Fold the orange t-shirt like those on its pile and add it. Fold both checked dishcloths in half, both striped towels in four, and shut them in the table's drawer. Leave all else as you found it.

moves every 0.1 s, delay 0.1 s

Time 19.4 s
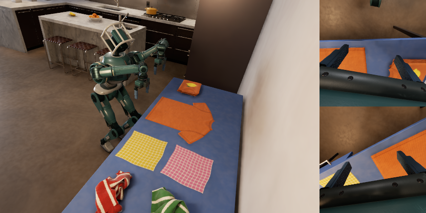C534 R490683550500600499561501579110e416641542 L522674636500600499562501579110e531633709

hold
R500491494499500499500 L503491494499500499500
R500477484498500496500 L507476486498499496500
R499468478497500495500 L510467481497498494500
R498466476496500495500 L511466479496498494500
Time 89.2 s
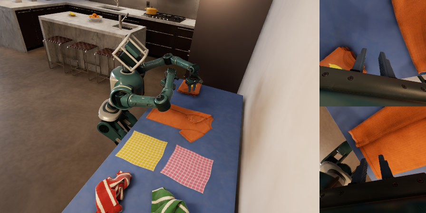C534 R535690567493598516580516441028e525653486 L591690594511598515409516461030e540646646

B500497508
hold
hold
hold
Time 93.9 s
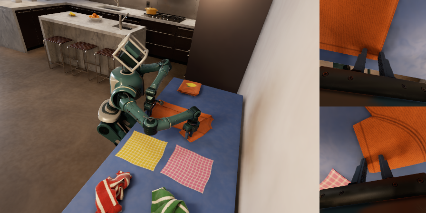C534 R577724490500600500581500558028e508676458 L506723539500600500462500408027e532644606

hold
hold
R501503501500500500494 L501501501500500500495
R502502502500500500490 L501501501500500500490
R502502502 L501501501
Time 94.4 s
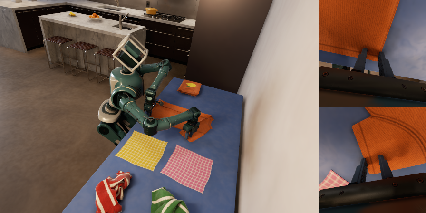C534 R577724490500600500581500558026e509677458 L506724539500600500462500408023e532645605

R501503501500500500494 L501501502500500500496
R502502501 L501501502
R502502501500500501496 L501501502500500500495
R502502501 L501501502
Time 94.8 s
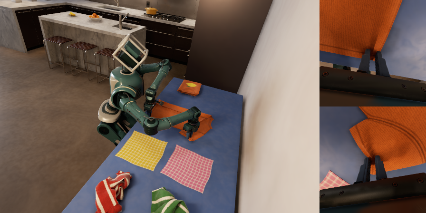C534 R578724491501600500581500558013e509677459 L506724540500600500462500408014e533645606

R502502501501500500497 L501501502500500500497
R502502502 L502501502
R501502501500500500500 L502501502
R502502501 L501501502
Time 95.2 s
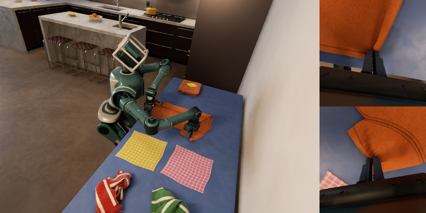C534 R579724491500600500581500558005e510677459 L506724541500600500462500408004e533645607

R502502502 L501501502
R501502501500500500490
L501502501
hold
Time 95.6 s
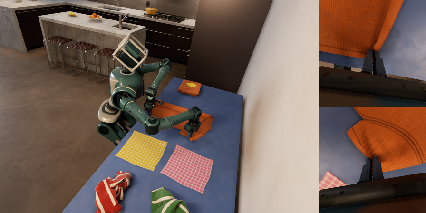C534 R579724492500600500582500558004e511677460 L507724541500600500462500408004e533644608

hold
hold
R501494503 L501497501499500501500
R502486505499500501500 L501493502498500501500
R503481507 L501492503497500501500
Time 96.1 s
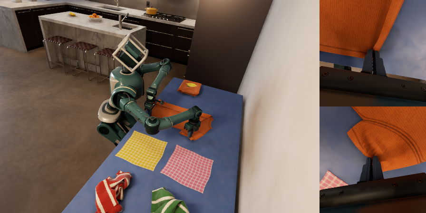C534 R580723493500600500582500558004e511677460 L507723542499600499462498408004e533644608

R503481507499500501500 L501491503497500501500
R504482509498500501500 L501492503497500501500
R504482510 L501493504497500501500
R505482512497499500500 L501493505496500502500
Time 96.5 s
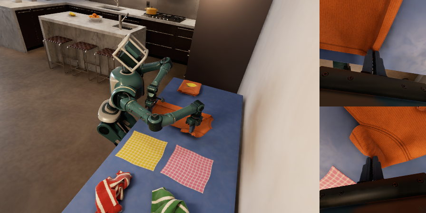C534 R581714496498600497582503558004e515673463 L507720543498600494462494408004e534643613

R505482514496499501500 L501493505494500502500
R506482517496500502500e515485519 L502493506493500503500
R507483518496500502500e512481519 L503494507493500503500
R508484519496500501500e514481522 L503495507493500503500
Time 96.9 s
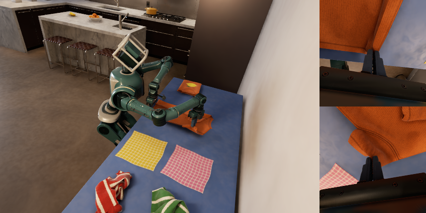C534 R584706503496600492581508558004e520668470 L508717546494599485462484409004e536644621

R507487520496500501500e512482522 L503495508493500503500
R507490520494500500500e512481524 L503496508492500503500
R508492520492500499500e510481525 L503497508492500503500
R508493520492500499500e510483527 L503497508492500503500
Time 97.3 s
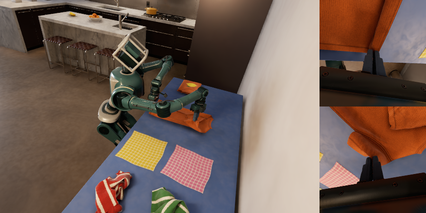C534 R587701511495598483581514557004e526660479 L510715549489596474463472411004e539646632

R508494521492500499500e509484529 L503497508492500503500
R508496522492501499500e509486532 L503498509491500503500
R508497523492501499500e510491534 L503499509491500503500
R510500524491500498500 L503500510492500503500
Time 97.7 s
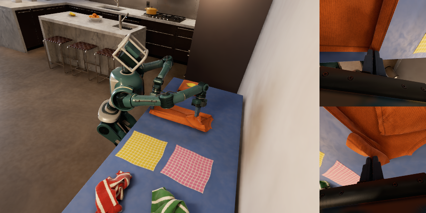C534 R591698521496596471582520554004e531653492 L511714553484591461465458416004e540651644

R510504526490501497500 L503501510492500503500
R510508528491501496500 L504503511492500503500
R511511529491501496500 L504504512492500503500
R510513527491501496500 L503504511491500504500
